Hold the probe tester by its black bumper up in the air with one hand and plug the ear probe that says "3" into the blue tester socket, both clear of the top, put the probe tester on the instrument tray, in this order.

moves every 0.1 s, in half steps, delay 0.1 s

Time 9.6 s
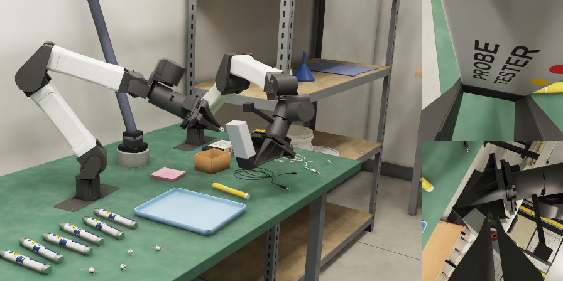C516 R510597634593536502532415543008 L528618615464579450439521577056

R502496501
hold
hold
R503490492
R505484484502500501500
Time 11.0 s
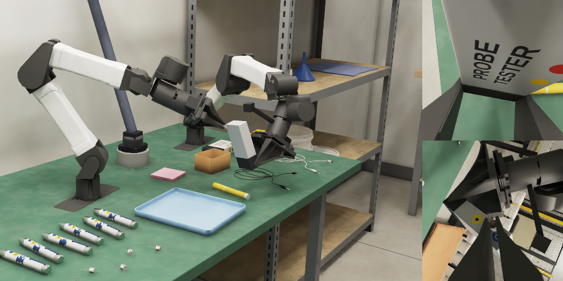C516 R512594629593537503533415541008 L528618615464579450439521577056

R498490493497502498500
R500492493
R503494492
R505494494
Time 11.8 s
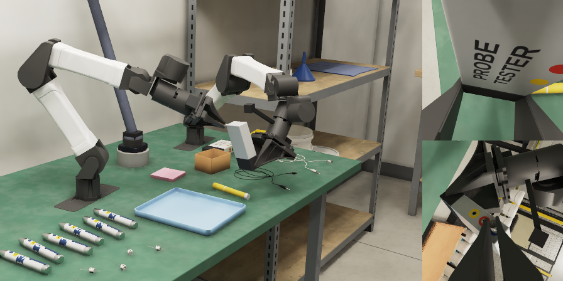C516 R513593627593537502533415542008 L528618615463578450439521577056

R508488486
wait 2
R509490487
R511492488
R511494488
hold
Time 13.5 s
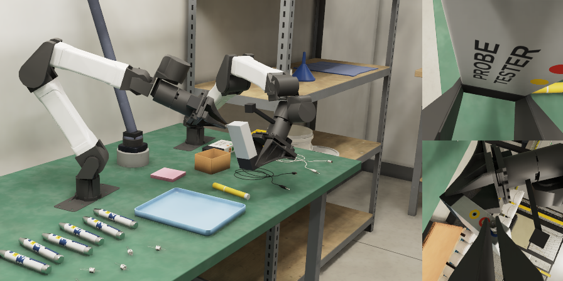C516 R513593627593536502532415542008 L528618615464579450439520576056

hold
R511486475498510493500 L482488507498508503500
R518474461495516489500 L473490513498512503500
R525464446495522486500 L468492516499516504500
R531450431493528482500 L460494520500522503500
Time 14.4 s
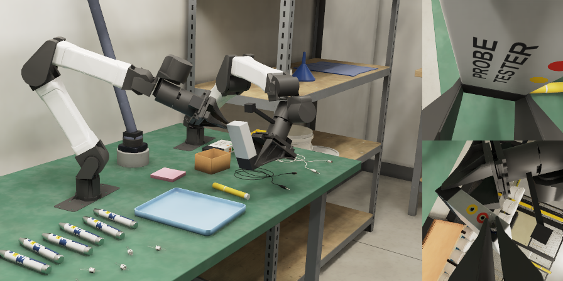C516 R515592623593536499533415542008 L527618615462578451440520578056

R528438428491534476500 L450496531502526504500
R524454451494524481500 L463492523500518503500
R522456454493522482500 L465490521
L463490520500518503500
hold
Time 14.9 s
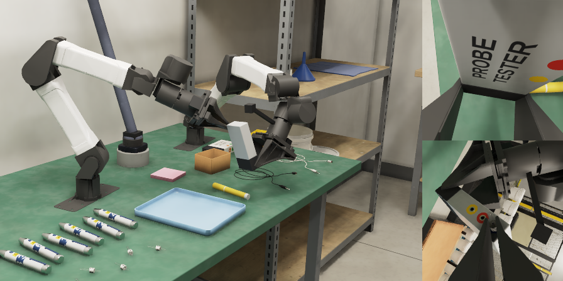C516 R515593624593537501533415542008 L527618615462578451440520577056

R524456451493524482500
R522458454493522482500 L467490518
R515470469495514489500 L476488512499512502500
R507486488499506494500 L488484503496504502500
R496498505500496500500 L501482496494498501500
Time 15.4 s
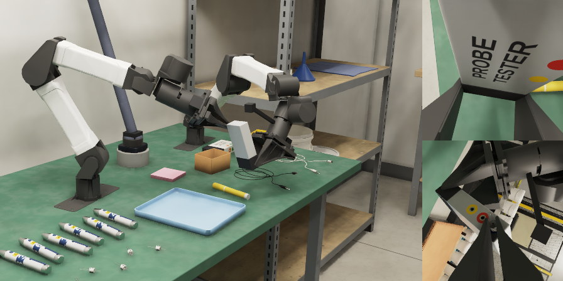C516 R515593625593537502533415541008 L528618616462579451440520577056

R489508519504490505500 L511480488494494501500
R487510521504490505500 L509480487
R489510515 L507478488
R496506505500496503500 L500480490492498501500
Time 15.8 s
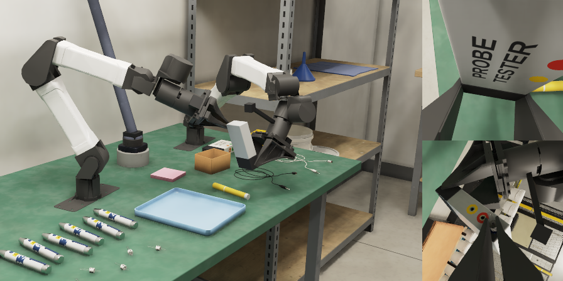C516 R515592625593537503532415541008 L528618616463579451439519577056

R501502496500500500500 L494482495493502502500
R501502496500500500500 L497484498
R501500498500500500500
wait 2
R501500498500500500518
hold
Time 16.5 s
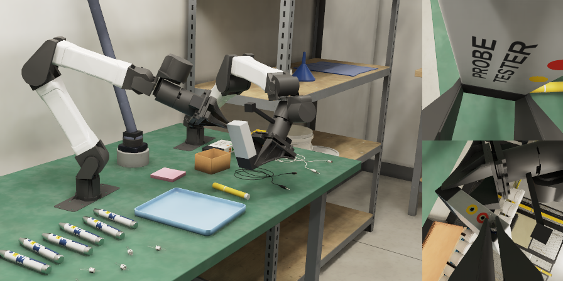C516 R515592625593537503532415541008 L528618615463578450439520577056

hold
hold
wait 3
R498500503
R492502507
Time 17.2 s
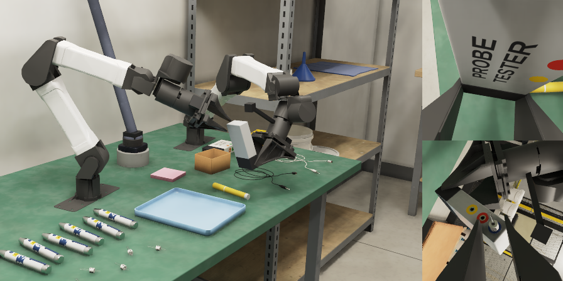C516 R515592625593537503532415541026 L528618615463578450439520577056

R477502518
R458504524498502503500 L494484495494504501500
R440508498496510512500 L483484493490512493500
R430512456492518521500 L474484488483522485500
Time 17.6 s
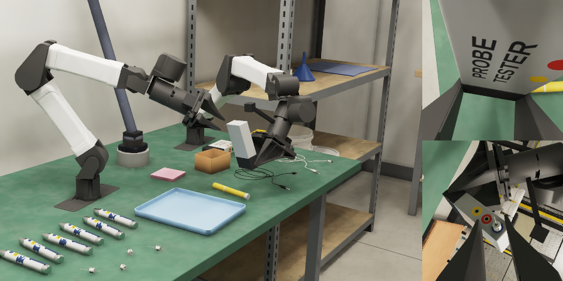C516 R508592627592539499536416542026 L527618615463579451442522578056

R425514430489522529500 L460488483479534477500
R427510414488524531500 L453490480476542472500
R429506411488526531500 L449492478474546468500
R432506413488526531500 L451494479474546468500
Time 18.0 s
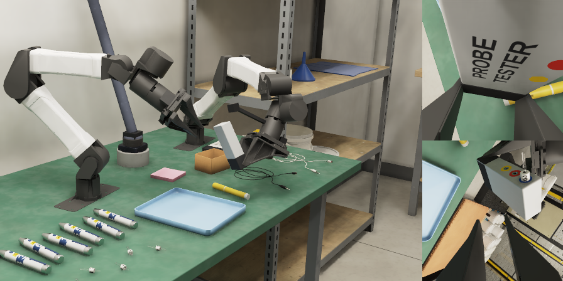C516 R493595611581556481559430540026 L519618612464579450470541586056

R433506416488526531500 L451496479474546468500
R431504415485526531500 L451496479474546468500
R431504415486526532500 L453496480472546470500
R429504411488526531500 L453494480472546470500
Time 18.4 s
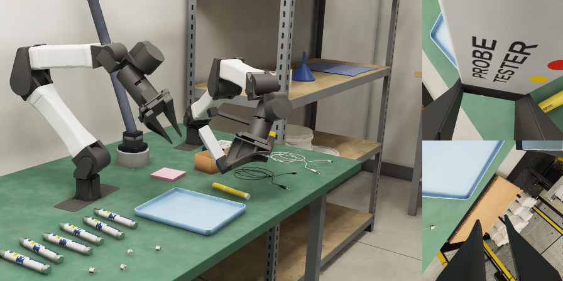C516 R480596594562569463578448534026 L510619609466579448508557582056

R433504412489526529500 L454494481474544468500
R440504416489524529500 L455494480474544468500
R448502429489520525500 L455494480474546468500
R456502445493516520500 L457492478472546467500
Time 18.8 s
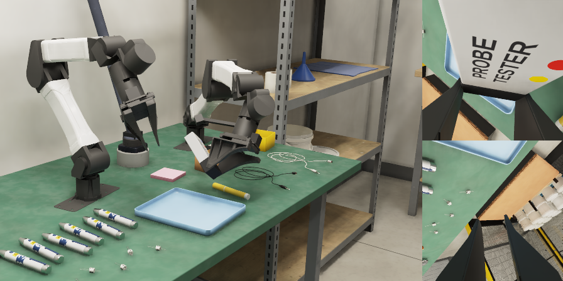C516 R470597579543575450590464525026 L503620606468578447540562567056

R472500470496510512500 L457492478472544467500
R488498489 L455494480474544468500
L457496478474544468500
L459496475474546468500
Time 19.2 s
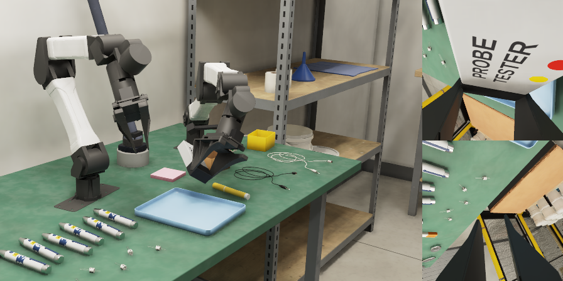C516 R465597574535576446594471521026 L494621602469576443574557536056

L459498475475544467500
L459500475475544467500
L457502478475544467500
L457502474475544467500
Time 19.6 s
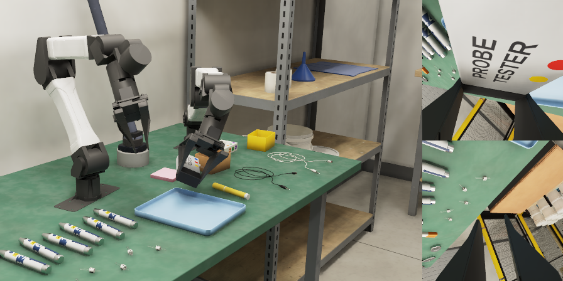C516 R465597574535576446594471521026 L486623598469574441592540502056

L455504474475544467500
L455506474475544467500
L457506478476542468500
L461506479480538470500
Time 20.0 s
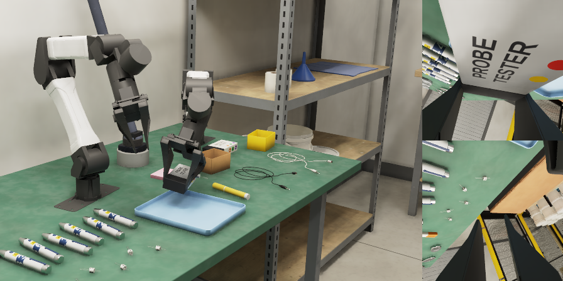C516 R465597574535576446593471521026 L479626594468573440594519473056

L467506481483530475500
L475502479486524482500
L485496487490514490500
hold
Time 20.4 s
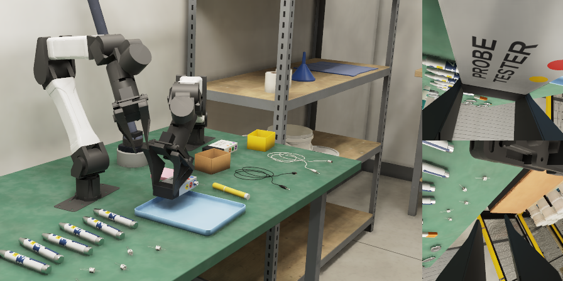C516 R465597574535576446594471521026 L473629591467573440588501453056

hold
hold
L500500493
L502510491
L498518489497502500500
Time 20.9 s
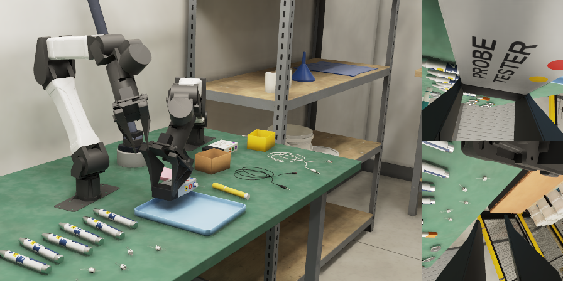C516 R465597574535576446593471521026 L473631591467573440588501453056

L497520490500502500500
L496512492
L502508494498500499500
L504512498501500498500
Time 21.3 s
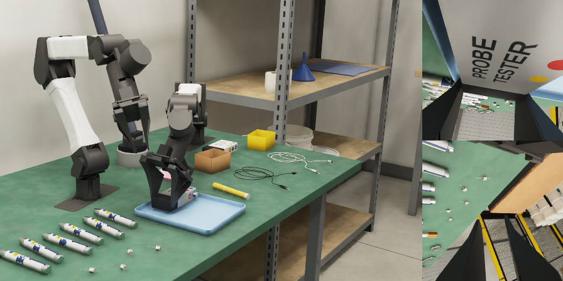C516 R465597574535576446593471521026 L472637591467574442588502453056

L504510501
L502510501501500498500
L499512502
hold
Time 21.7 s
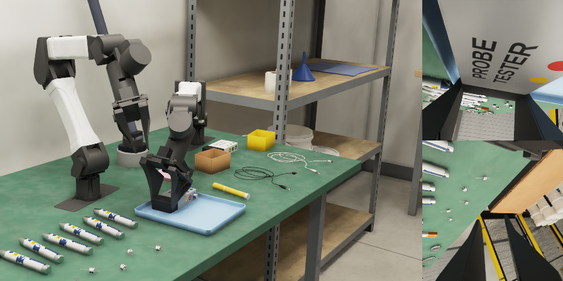C516 R465597574535576446594471521026 L473637591467575442588502453056

hold
L500512500501500498511
hold
hold
hold
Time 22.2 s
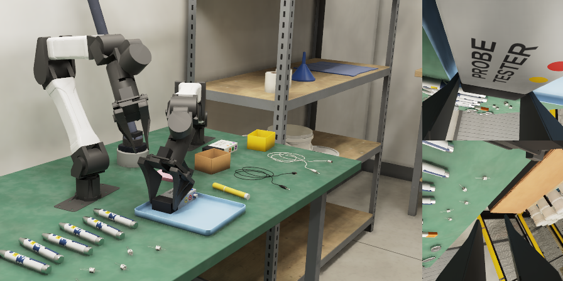C516 R465597574535576446593471521026 L473637591467575442588502453067

L505498506
L512478514
L514450525
L520424530
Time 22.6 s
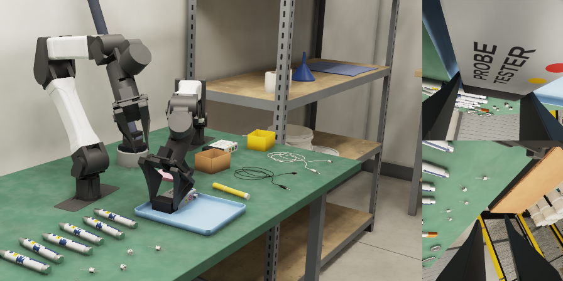C516 R465597574535576446594471521026 L474636593468576443588502453067

L524410535
L524410538
L522424538
L518440536
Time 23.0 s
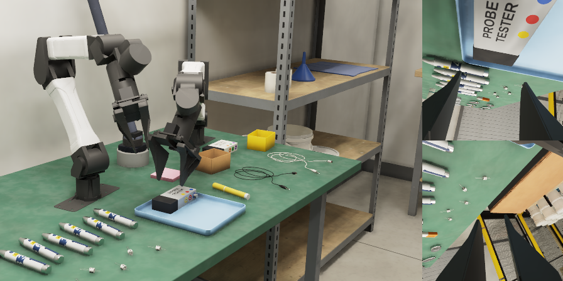C516 R465597574535576446593471521026 L478620600468575442588501453067

L513460527
L507480515
hold
hold
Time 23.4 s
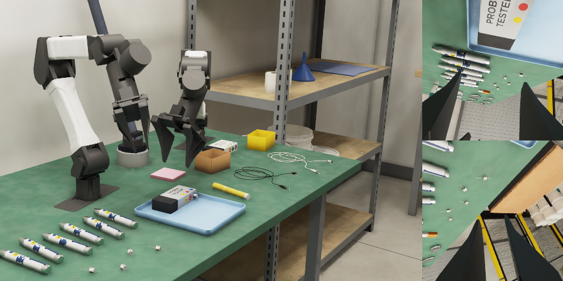C516 R465597574535576446593471521026 L480614604468575443588502453067

L502492501499500502500
hold
L502490501
hold
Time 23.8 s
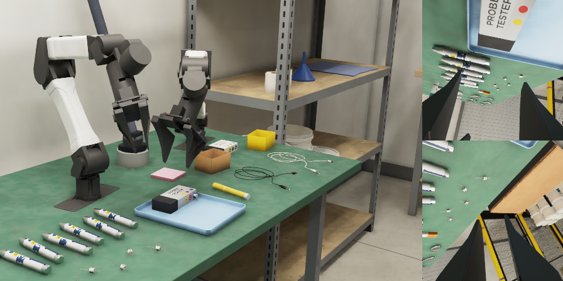C516 R465597574535576446594471521026 L481615604468575443588502453067

hold
hold
hold
hold
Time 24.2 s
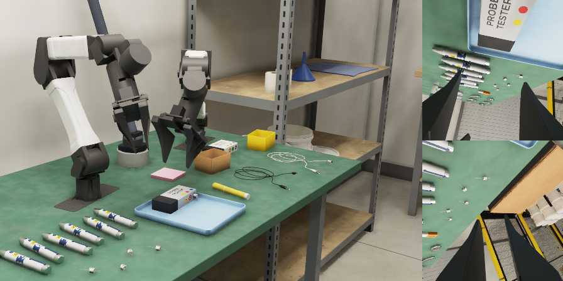C516 R465597574535576446593471521026 L481615604468576443588502453067

hold
hold
hold
hold
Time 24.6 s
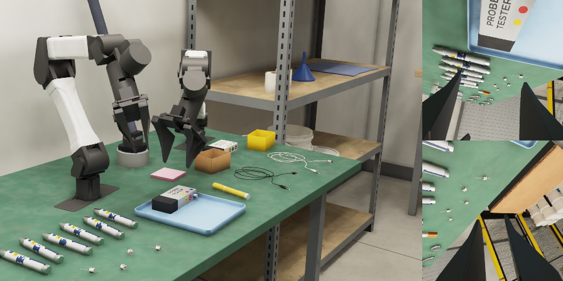C516 R465597574535576446593471521026 L481615604468576443588502453067

done
